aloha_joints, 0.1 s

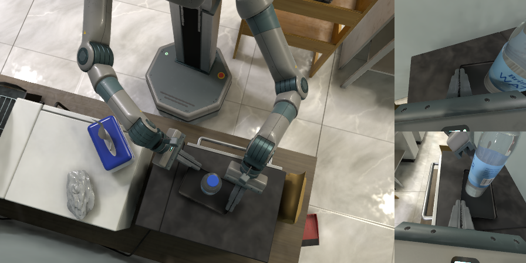R joints 66 -11 -63 60 -107 63 -29, 648 340 309, 2 71 -71, 100 -3 0, 2. L joints 29 46 -6 99 -136 75 10, 731 504 308, 70 -2 -71, -3 -100 0, 2. Torso joints 877. Camera 792 404 1444, -22 -10 -97, -40 92 0
[0.500, 0.805, -0.107, 1.728, -2.375, 1.317, 0.168, 0.02, 1.153, -0.200, -1.096, 1.056, -1.860, 1.097, -0.513, 0.02, 0.877]

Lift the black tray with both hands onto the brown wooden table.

[0.514, 0.811, -0.107, 1.739, -2.370, 1.335, 0.177, 0.00, 1.164, -0.196, -1.093, 1.070, -1.857, 1.105, -0.501, 0.00, 0.878]
